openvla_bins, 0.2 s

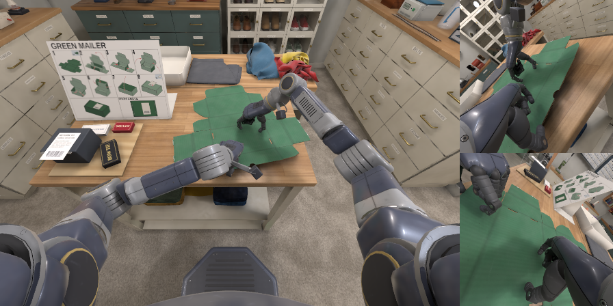R 88 -101 727, -1 58 81, -98 -15 10, 43, tips 15 8 119, 14 89 121, 6 44 75, -10 40 66, -21 39 60. L 19 37 615, 3 50 86, -36 81 -46, 31, tips 16 -14 108, 16 -77 108, 6 -43 74, -10 -40 66, -21 -39 60. Base. Head 0 54. Camera 542, 0 -59 -81

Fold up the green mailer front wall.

128 128 128 128 128 128 110 128 128 128 128 128 128 128 128 128 128 128 128 128 128 128 125 108 123 128 128 128 77 128 128 128 128 128 128 128 128 128 128 128 128 128 128 128 128 128 128 128 128
